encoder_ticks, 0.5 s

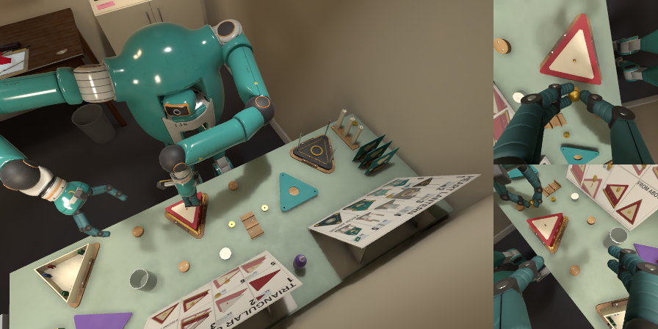R joints 126 119 -120 124 115 -48 58, 398 -345 211, 38 44 -82, 76 -65 1, 97, tips 0 -57 145, 12 56 147, -12 57 146. L joints 95 13 -64 79 78 -98 62, 423 -116 130, 1 0 -100, -93 36 -1, 8, tips 0 14 145, 12 -10 146, -12 -13 147. Torso joints 465. Base. Camera 831 -95 886, -49 22 -85, 48 88 -5
3487,3402,680,3464,3356,1501,2710,97,0,-57,145,12,56,147,-12,57,146,3125,2193,1324,2952,2938,936,2754,8,0,14,145,12,-10,146,-12,-13,147,465,0,0,2048

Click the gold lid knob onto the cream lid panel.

3487,3402,679,3464,3357,1501,2709,97,0,-58,145,12,56,147,-12,57,146,3155,2109,1313,2869,2931,951,2660,0,0,-2,138,12,1,141,-12,2,141,465,0,0,2048
